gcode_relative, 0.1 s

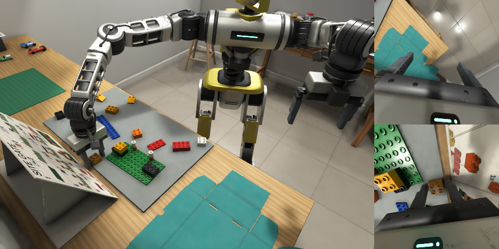R 495 -477 27, 0 0 -100, 85 -53 0, 47. L 499 157 286, 0 0 -100, 0 100 0, 110. Base. Camera 991 -116 661, -75 -7 -66, -13 99 3

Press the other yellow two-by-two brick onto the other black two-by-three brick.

G4 P0
